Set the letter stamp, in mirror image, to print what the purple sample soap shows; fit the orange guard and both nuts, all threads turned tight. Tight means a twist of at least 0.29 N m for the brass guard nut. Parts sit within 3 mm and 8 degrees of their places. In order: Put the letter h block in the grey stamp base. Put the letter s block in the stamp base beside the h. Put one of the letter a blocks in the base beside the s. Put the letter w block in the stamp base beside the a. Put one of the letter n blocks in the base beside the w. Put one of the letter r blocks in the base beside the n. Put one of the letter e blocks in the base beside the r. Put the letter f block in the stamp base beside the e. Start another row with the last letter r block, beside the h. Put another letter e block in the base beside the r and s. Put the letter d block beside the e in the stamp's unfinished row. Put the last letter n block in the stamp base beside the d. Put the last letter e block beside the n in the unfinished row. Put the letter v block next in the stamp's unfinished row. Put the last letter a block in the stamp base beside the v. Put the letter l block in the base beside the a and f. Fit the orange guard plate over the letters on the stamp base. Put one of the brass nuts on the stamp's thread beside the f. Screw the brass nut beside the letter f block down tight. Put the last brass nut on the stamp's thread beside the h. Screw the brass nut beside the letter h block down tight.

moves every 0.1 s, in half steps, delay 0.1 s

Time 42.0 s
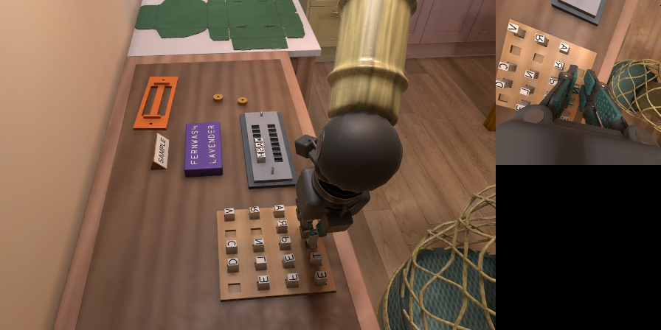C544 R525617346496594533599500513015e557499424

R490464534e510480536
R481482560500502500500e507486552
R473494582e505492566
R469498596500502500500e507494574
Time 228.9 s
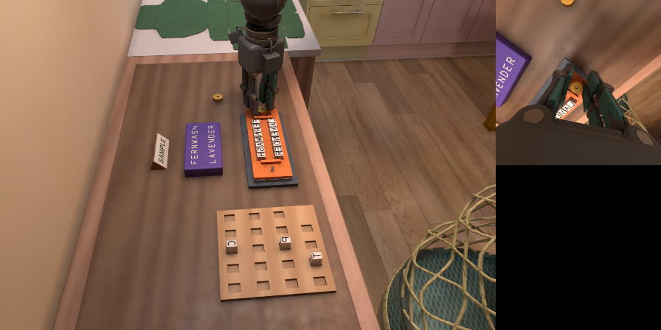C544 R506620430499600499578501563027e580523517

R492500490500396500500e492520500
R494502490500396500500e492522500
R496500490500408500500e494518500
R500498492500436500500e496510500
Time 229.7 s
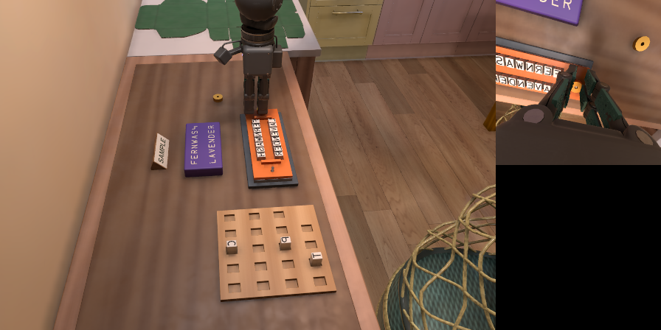C544 R505619428500600499498501600000e578527517

R500504500
hold
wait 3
R500500500500500500527
hold
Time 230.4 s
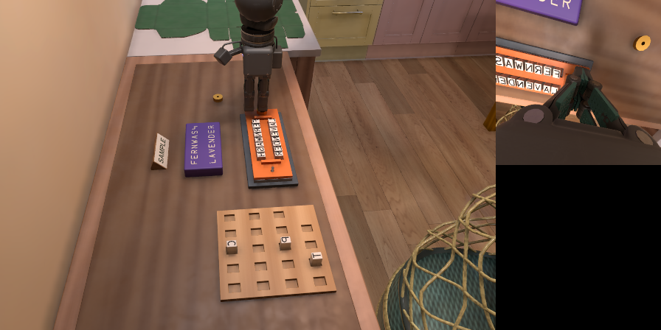C544 R505619428500600499498501600000e578528517

R500502500
R500504500
hold
hold
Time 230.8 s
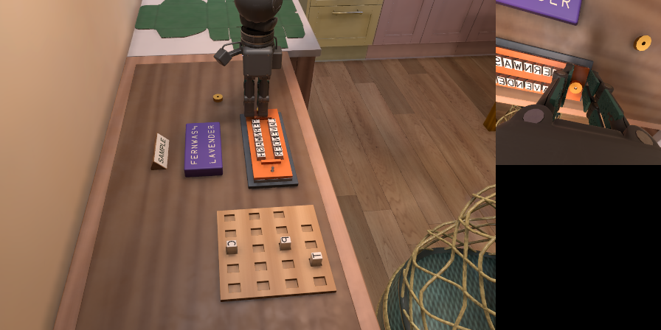C544 R505620428500600499499501600027e578528517

hold
hold
R500502500
hold
R500500498500500502473
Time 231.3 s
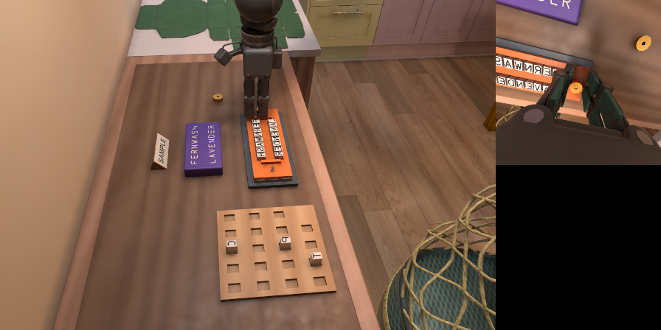C544 R505620428500600499499501600027e578528517

hold
R500498500500500500500
hold
hold
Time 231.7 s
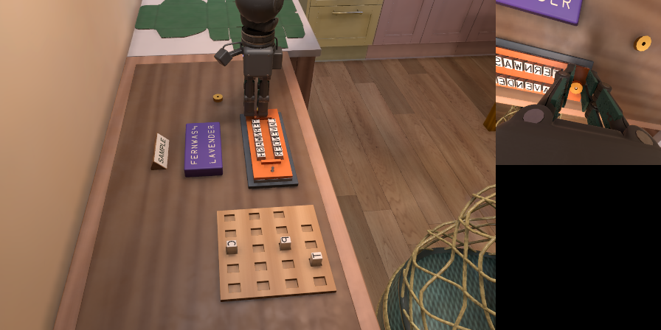C544 R505620428499600499499501600022e578528517

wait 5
R500496500500506500500
R500496502500514500500
R502496502500526500500
R502496504500538500500e504494502
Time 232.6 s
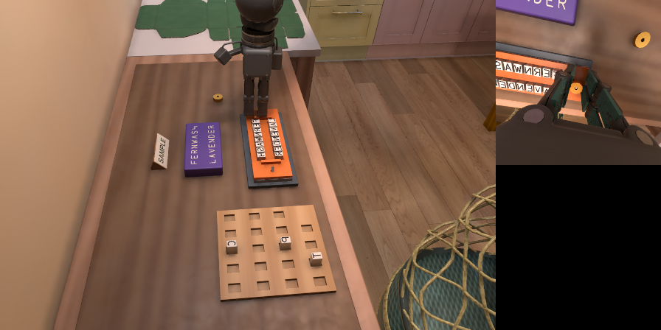C544 R505620428499600499509501600022e578527517

R502496504500544500500
R502496504500546500500e504494502
R502496504500546500500
R504496504500546500500
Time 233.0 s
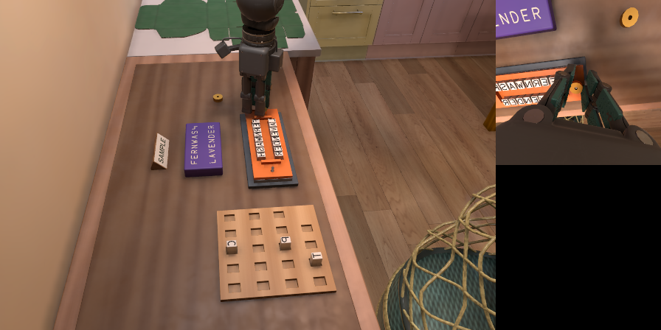C544 R505620429499600499538501593022e579526517

R504496504500548500500e504492502
R504496504500546500500
R504496504500546500500
R504496504500546500500
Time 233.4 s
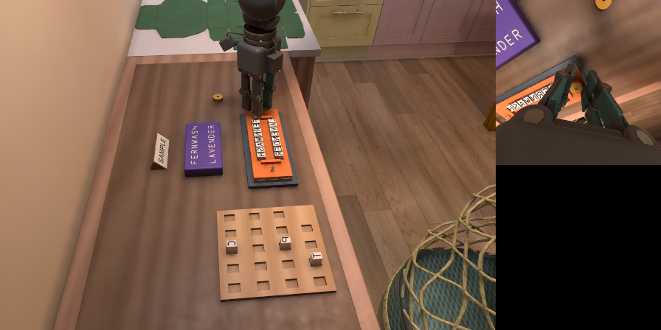C544 R506620430499600499570501571022e580523517

R504496502500546500500e504496502
R504496502500546500500
R506496502498546500500
R506496502500546500500
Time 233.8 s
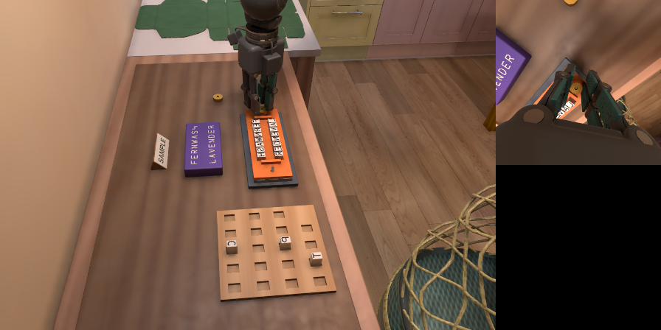C544 R507620431499600499590501543022e580521517

R504496500500534500500
R502496500500522500500
R502496500500518500500
R500500500500496500500
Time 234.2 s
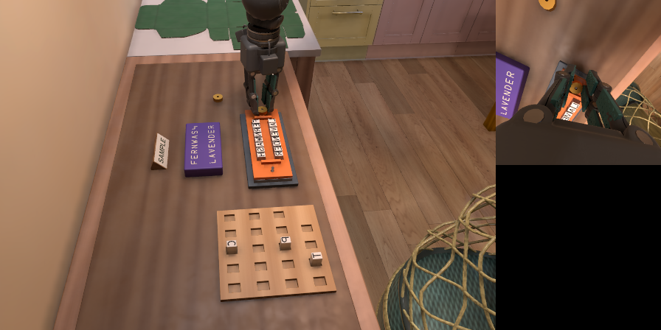C544 R507620431499600500596501526022e581520516

hold
hold
hold
hold
R502500500500510500500
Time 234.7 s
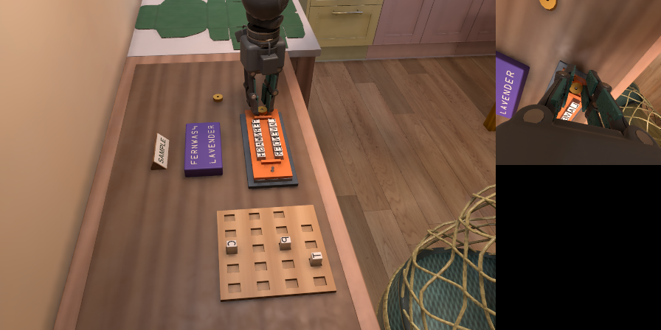C544 R507620431499600500596501529022e581519516

R502500500500522500500e502496500
R504500500500530500500
R504500500500530500500
R502500500500518500500
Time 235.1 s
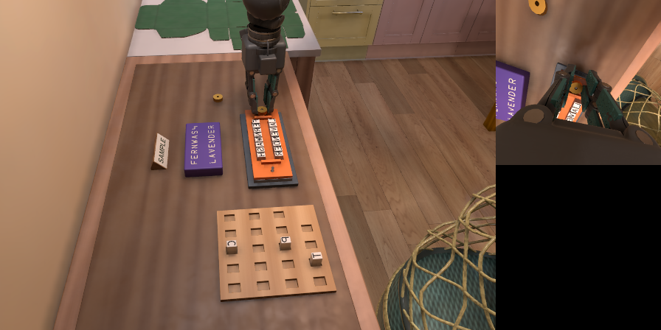C544 R508620431499600500599501514022e581519516

R502500500500508500500
hold
hold
R502500500500518500500e500500500
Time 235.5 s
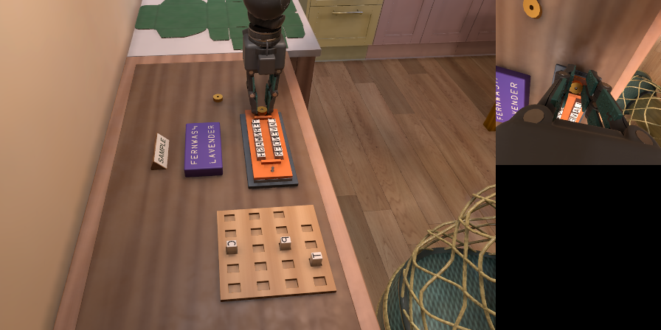C544 R508620431499600499600501510022e581518516

R504500500500530500500
R502500498500524500500
R502500498
hold
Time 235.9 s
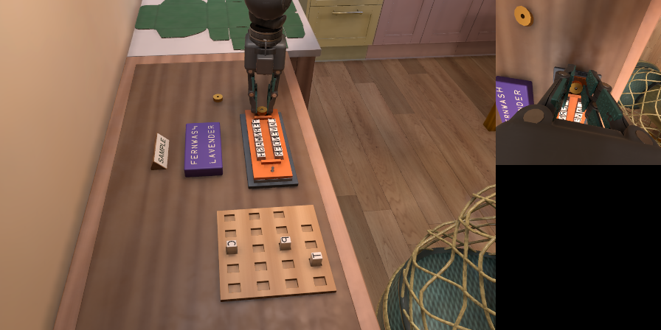C544 R508620431499600500600501495022e581517516

hold
R502500498500516500500e500500500
R504500498500530500500
R502500500500524500500
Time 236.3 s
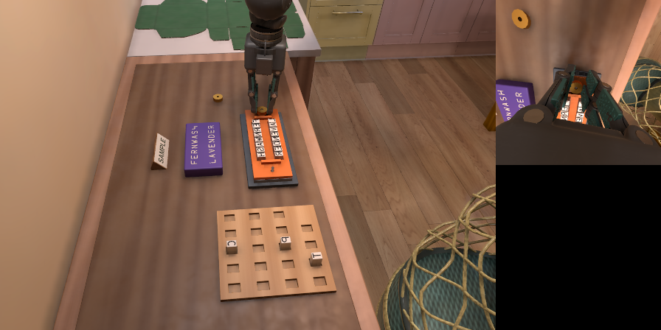C544 R509620431499600500599501485022e581516516

hold
hold
R500498500500500500510
R500498500500500500507
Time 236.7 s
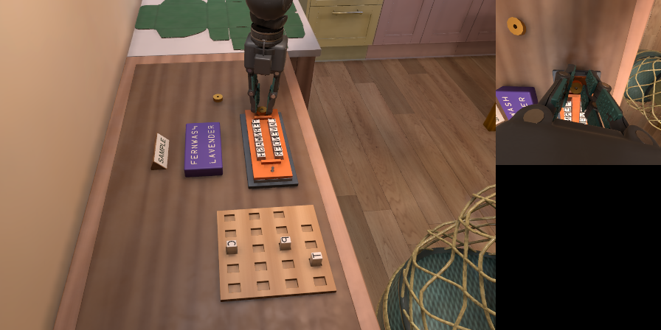C544 R509620431499600500598501481024e582516515

hold
hold
R500500498
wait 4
R500496500
R500490500
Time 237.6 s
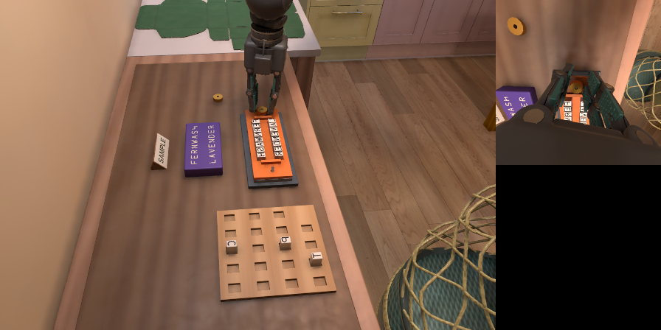C544 R509620431499600500598501481029e582516515

R500480500
R500474500e506494502
R496478502500494500500e504498504
R488488504500486500500e498504500
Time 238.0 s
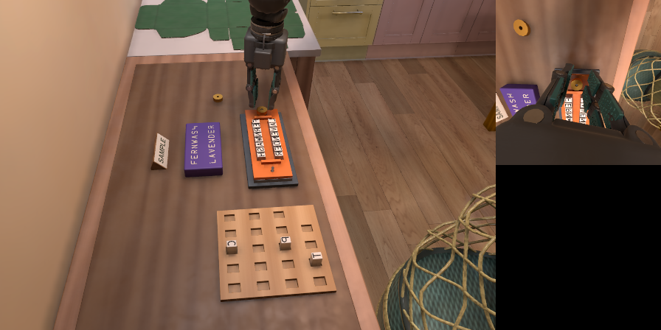C544 R509616431499600500598501481029e583514516

R470496512500464500500e492514500
R454500521502440500511e490524502
R446500529502424500500e486534502
R444500533500416500500e488534504
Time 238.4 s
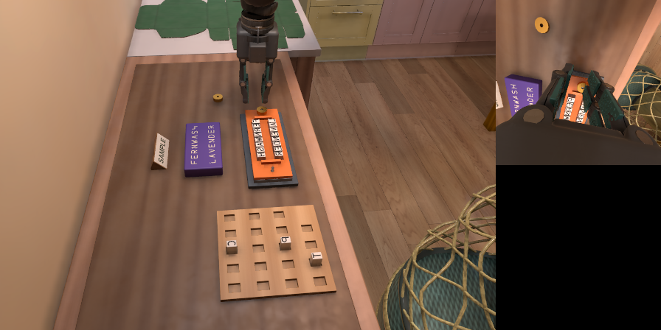C544 R501615435499600500599501514040e581519516

R446500535500414500500e490532504
R449500537500412500500e492530504
R456500535500418500500e494530506
R466502532500432500500e496522506
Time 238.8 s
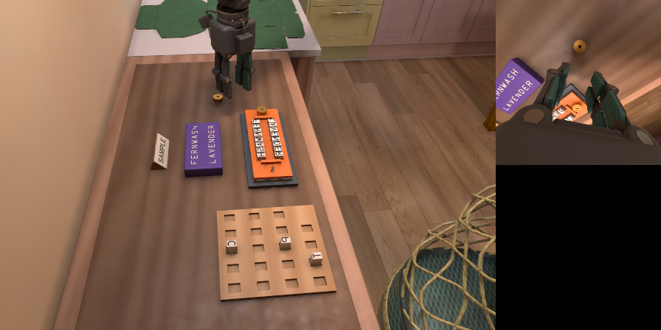C544 R490615443500600499571501571040e579526517

R478510524502450502500e498520506
R490522514502472502500e496516502
R496528506
R498524500500498500500
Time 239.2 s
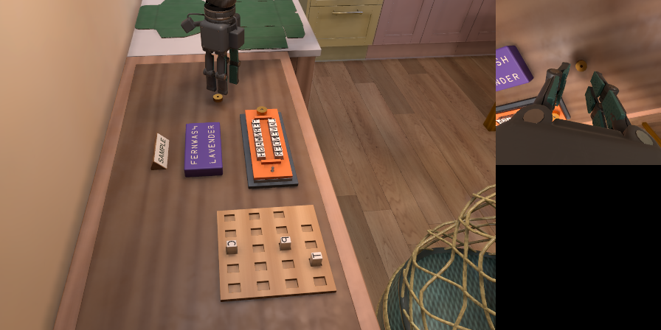C544 R486618447499600500546501589040e578529518

R500518498
hold
R502502500
hold
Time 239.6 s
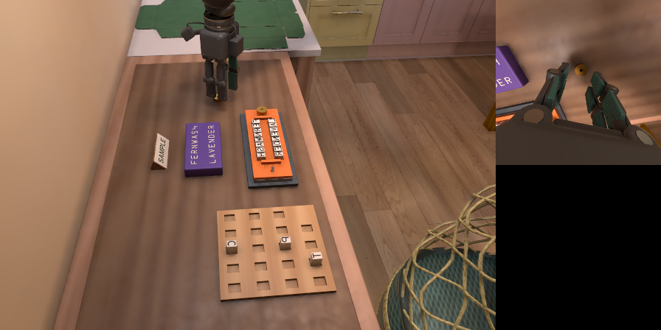C544 R485621447500600500545500589040e577530517

hold
hold
R500502500
R500508500500502500500
R500518500
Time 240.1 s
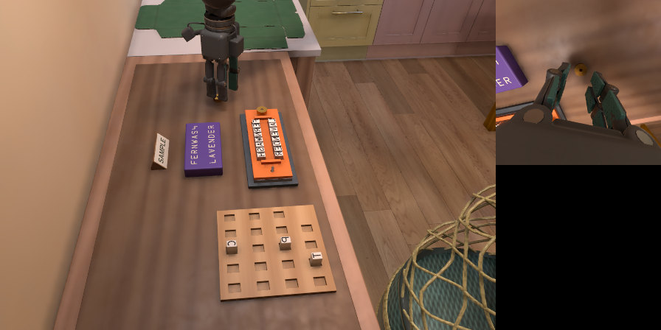C544 R485622447500600500546501589040e577531517

R500524500
R500522500
R500514500
R500506500
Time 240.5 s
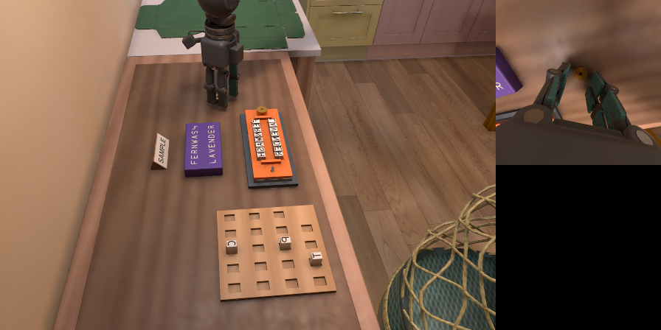C544 R485627448500600500546501589040e577532517

hold
hold
R500500498500500500475
hold
hold
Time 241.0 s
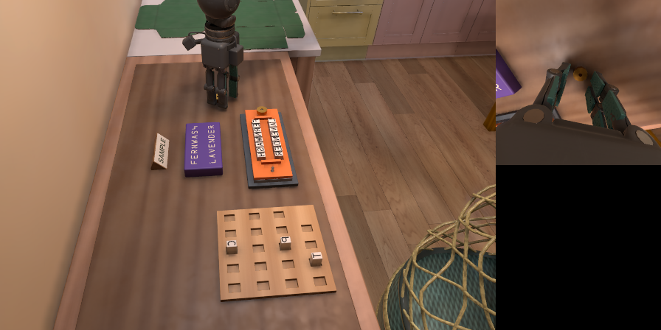C544 R485627447500600500546501589030e576532517

hold
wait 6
R502498500
R502492500e504506506
R500482500e506500506
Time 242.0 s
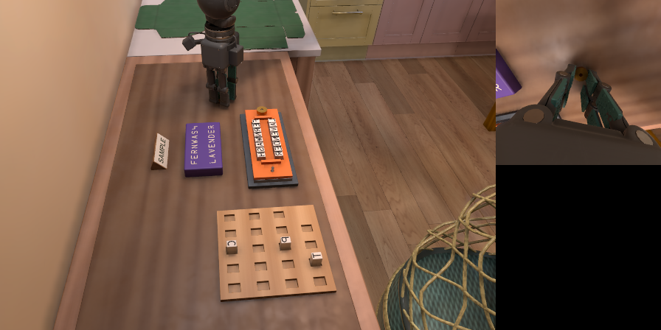C544 R486627448500600500546501589021e577533518

R500464500
R500448498
R500444496
R502456494
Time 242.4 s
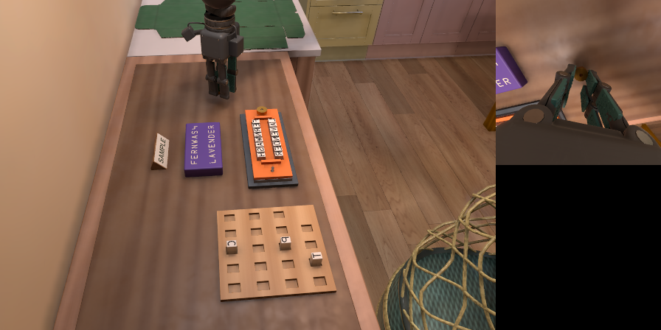C544 R485620448499600499546501589021e578530518

R508476484500496500500e504490500
R516490466500490500500e496500496
R527498440500482500500e490498488
R535500418500478500500e484490478
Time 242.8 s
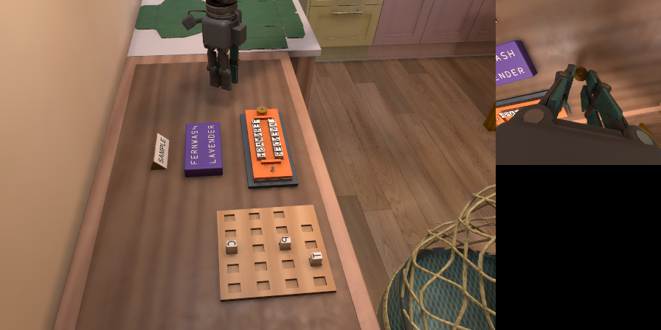C544 R488614442499600499542501591021e578527516

R541500409500474500500e478488470
R543498405500472500500e476492468
R545500405500472500500e474494466
R545500403500472498500e473494462
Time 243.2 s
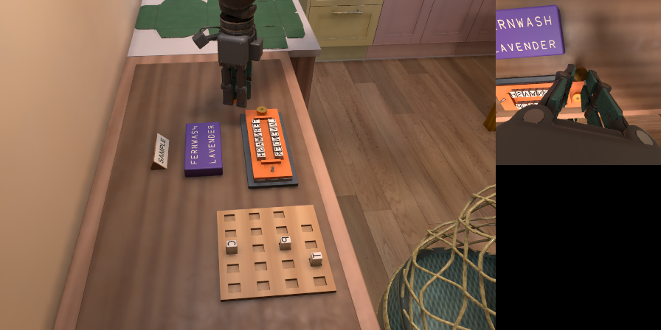C544 R497614423499600500523500597021e573524509

R545498403498472498500e471494458
R543500403498472500500e471494456
R543500405500472500500e469494450
R543500407500474500500e469496448
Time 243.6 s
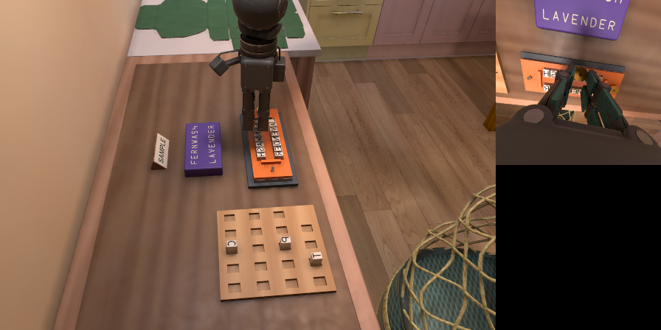C544 R505614404499600499505501600021e568523502

R539500413500476500500e473498452
R533500426498478500500
R523502450498484498500
R512504472
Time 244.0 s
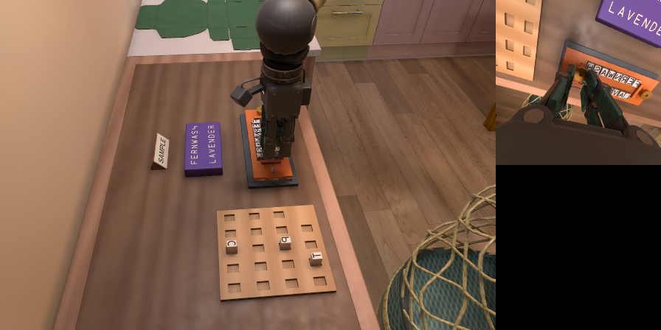C544 R514614386499600500486500599021e562522491

R504510488500498500500
R502514496
hold
R500502500
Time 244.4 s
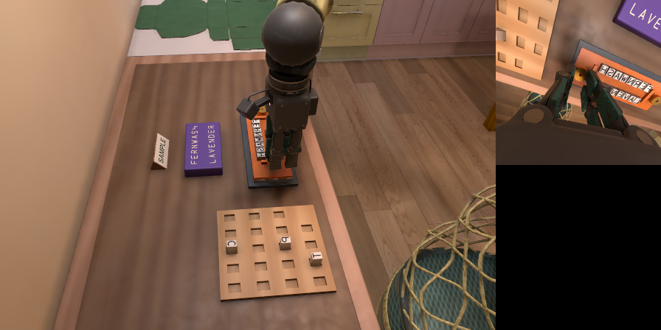C544 R515616382500600499483500599021e560523488

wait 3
R500500500
R500504502
R500508502
R500510502
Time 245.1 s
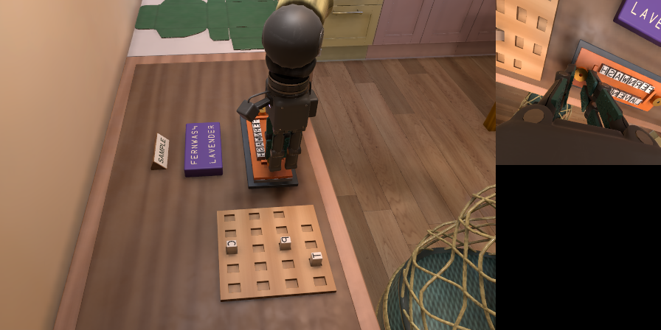C544 R515617382500600499483500599021e560523488

R500510500
R500510500e496514502
R500510500e498510504
Re498506500
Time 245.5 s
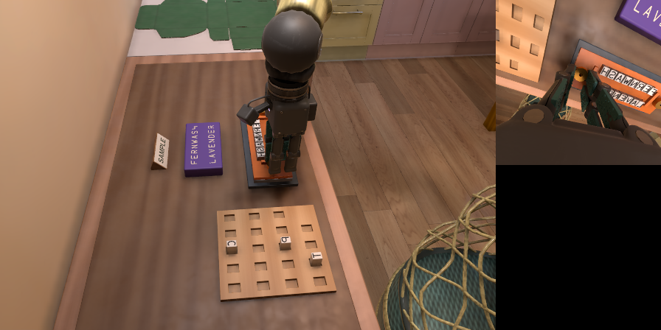C544 R515619383500600500483500599021e559525488

hold
hold
R500500496500514500500
R500500494500532500500
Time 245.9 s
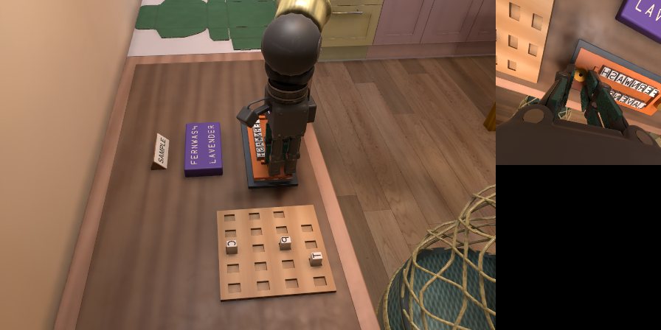C544 R515620383500600500483500599021e559525488

R498500492500562500500e498488488
R498500488500588500500e498482484
R494498488500604502500e498476480
R492498488500608502500e498472474
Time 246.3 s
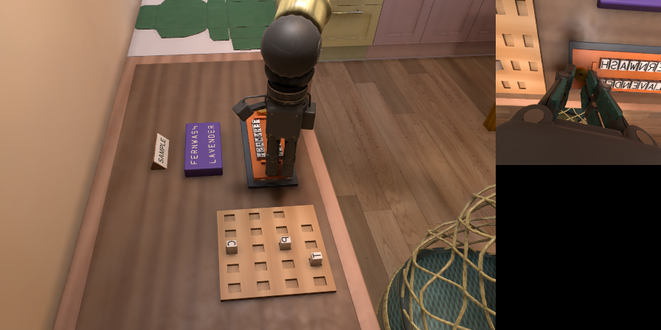C544 R515620381500600500535500594021e559521485

R488498490500608502500e500470476
R486498492500608502500e500472476
R486498494500608502500e502468476
R484498498500608502500e504464474
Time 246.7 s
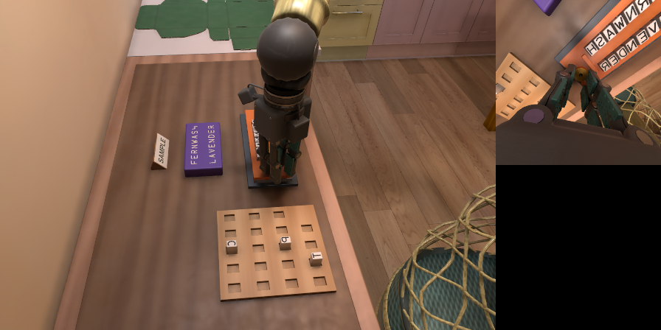C544 R513620379500600500587500549021e559517481

R484498500500608502500e504466474
R484498504500610502500e506464476
R484498508500612502500e508460474
R486498510502614500500e510458474
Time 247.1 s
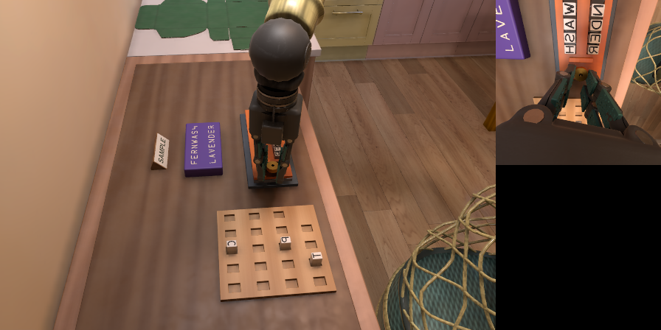C544 R511620379500600499596500471021e559510476

R488498512502614500500e512456472
R490498514502614500500e514454472
R494498516502608500500e514454470
R496498514502582500500e512464476
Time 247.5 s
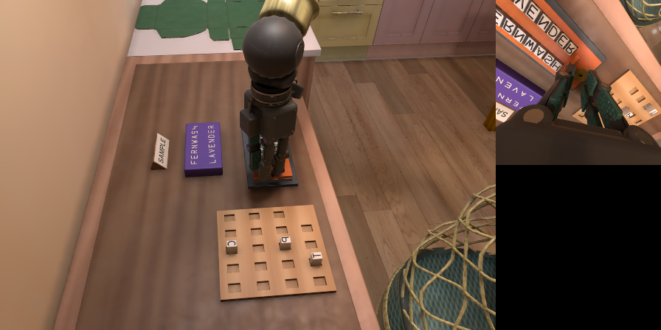C544 R509620380500600499542499409021e562502470

R498498510502550500500e508476484
R498498506502524500500e504488492
R498498506502508500510
R498498504502500500506
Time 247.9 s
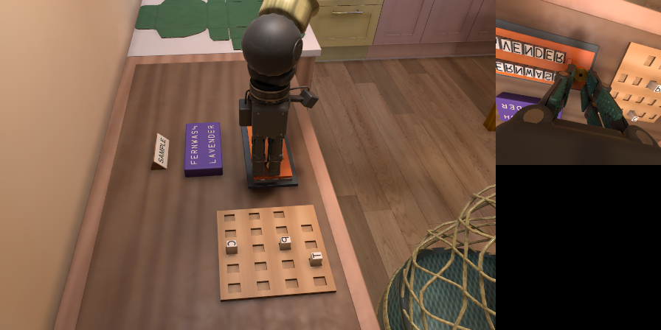C544 R508620382500600499500499400021e563497467

hold
hold
R500500500500498500500
R500500498500486500500
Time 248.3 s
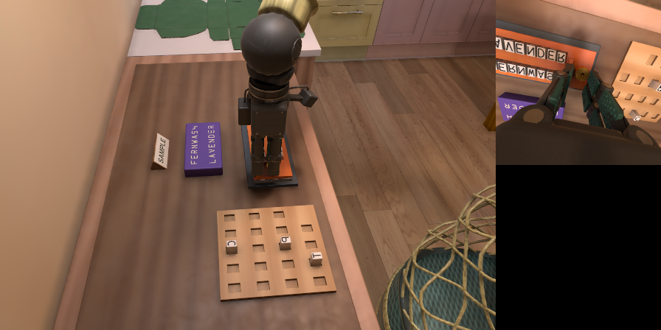C544 R508620382500600499500499400027e563497467

R500500496500466500500
R502500492500434500500e492528520
R504498488500404500500e488540528
R506500488500390500500e488542530
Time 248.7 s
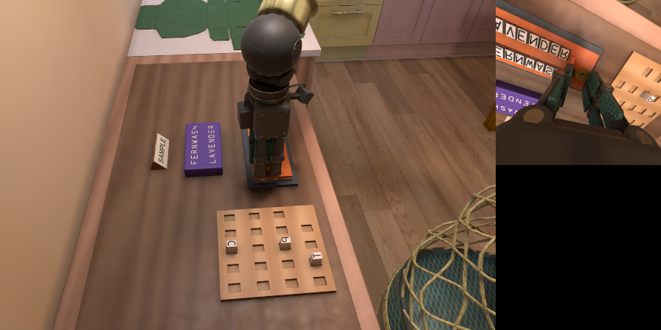C544 R508620381500600499535499406027e562502470

R508500488500386502500e490540530
R512500490500386500500e490540528
R514500494500388500500e494534526
R514500496500390500500e496534526
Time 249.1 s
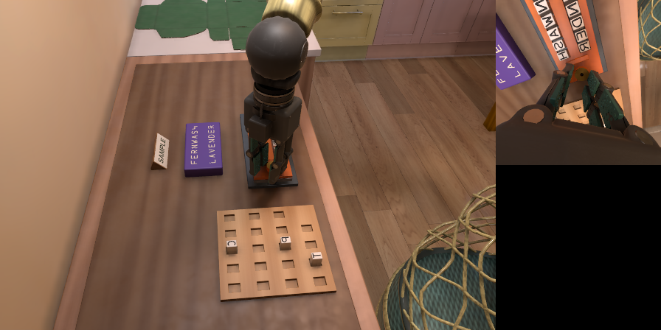C544 R510619379500600500593500464027e560510476

R514500498500390500500e496534526
R512500500500392500500e496532524
R512500504500392500500e498530524
R512502506500392500500e500530526
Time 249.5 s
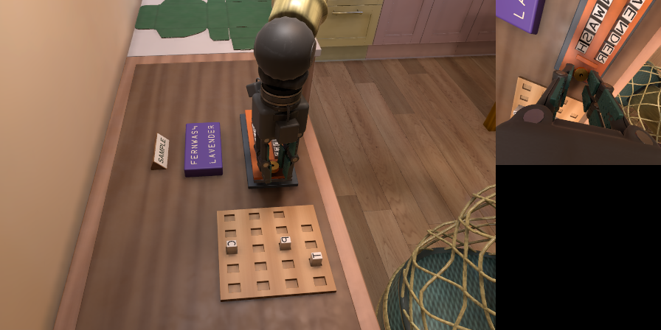C544 R513619379499600499594501534027e559515480

R510500508500392500500e502528526
R508500510500394500500e502528524
R504498512500394500500e502526522
R504500512500400500500e502524520
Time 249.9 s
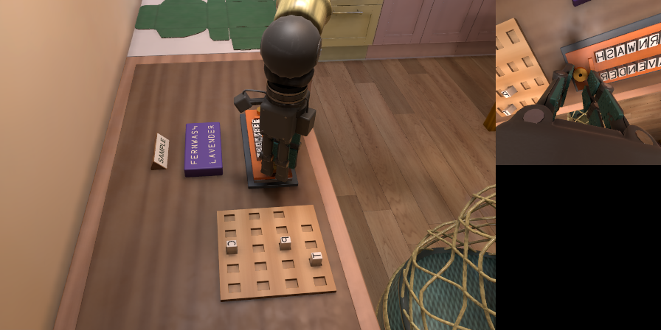C544 R515619381499600499532501595027e559523486

R502500508500426500500e502518516
R500500504500454500484e500512508
R500500502500478500500
R500500500
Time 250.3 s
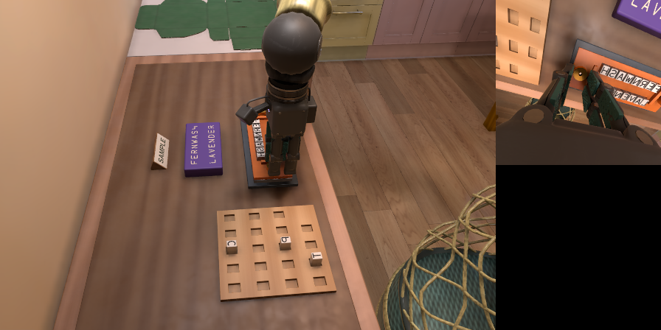C544 R515619383499600499484501599024e559526489

hold
hold
hold
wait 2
R500500498500514500500
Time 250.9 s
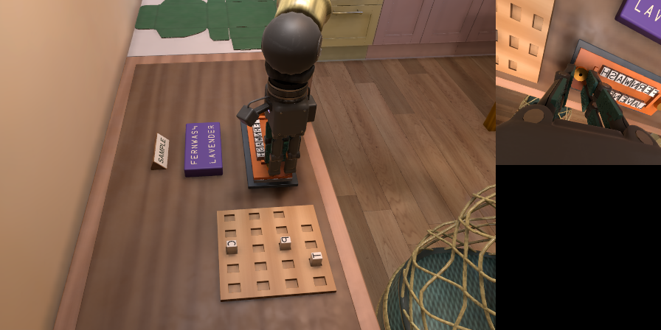C544 R515619383499600499483501599022e559526489

R500500496500534500500
R500500492500564500500e498486486
R498500490500588500500e498482482
R496500488500602500500e498478480
